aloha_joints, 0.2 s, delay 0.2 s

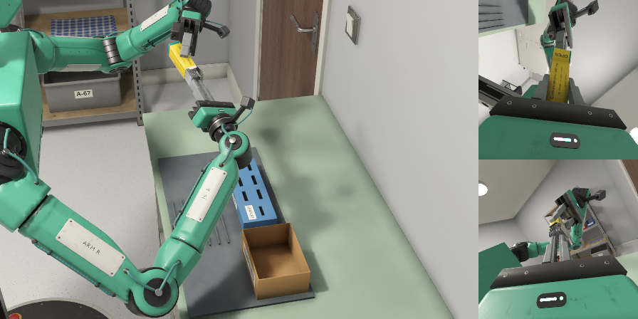R joints 48 22 -44 98 -36 53 -45, 527 53 370, -29 91 31, 82 40 -40, 6. L joints 53 41 -27 106 -50 81 55, 506 134 399, -27 -93 -26, 9 -29 95, 36. Torso joints 677. Base. Camera 352 -1312 1214, 16 77 -61, 98 -19 2
[0.930, 0.716, -0.480, 1.851, -0.876, 1.411, 0.953, 0.33, 0.835, 0.385, -0.771, 1.719, -0.621, 0.932, -0.793, 0.06, 0.677, 0.000, 0.000, 0.000]

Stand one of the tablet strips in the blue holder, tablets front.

[0.562, 0.643, -0.337, 1.836, -0.738, 1.321, 0.662, 0.28, 0.973, 0.476, -0.925, 1.726, -0.786, 0.963, -0.679, 0.07, 0.678, 0.000, 0.000, 0.000]
